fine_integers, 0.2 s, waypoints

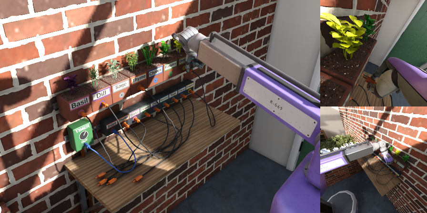R 771 -247 265, 30 5 -95, -12 -99 -9, 0, tips 16 37 122, 16 61 122, 7 33 70, -8 29 64, -17 31 57. Base. Camera -27 817 878, 58 -62 -53, -73 -68 0
77113,-24748,26495,-30321,1986,-4640,0,1586,3686,12236,1591,6092,12201,673,3279,7008,-766,2925,6425,-1696,3067,5682,0,0,0

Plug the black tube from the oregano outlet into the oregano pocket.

77353,-24717,26587,-30310,1710,-4628,0,1696,4706,11835,1677,5188,12016,671,3292,6962,-829,2967,6302,-1609,3075,5726,10,-2,2
